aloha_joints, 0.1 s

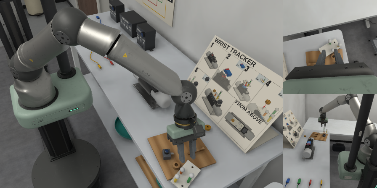R joints -29 46 17 80 -41 48 73, 595 377 108, 37 -6 -93, -13 -99 2, 28. Torso joints 471. Base. Camera 902 42 776, -65 35 -68, 47 88 0
[-0.504, 0.796, 0.302, 1.394, -0.711, 0.836, 1.270, 0.25, 0.471, 0.000, 0.000, 0.000]

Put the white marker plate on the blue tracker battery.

[-0.515, 0.810, 0.281, 1.383, -0.718, 0.826, 1.312, 0.25, 0.471, 0.000, 0.000, 0.000]
